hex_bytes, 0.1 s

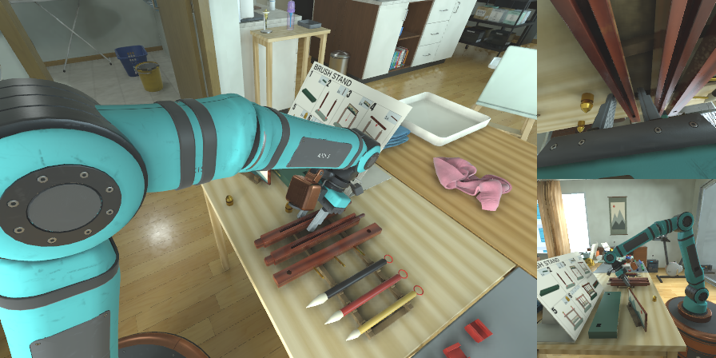R 100 543 433, -47 85 -25, 47 0 -88, 38. Camera 571, 0 67 74, 100 1 0

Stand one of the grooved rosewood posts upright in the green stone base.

8018008007FB7EA7EBFFC
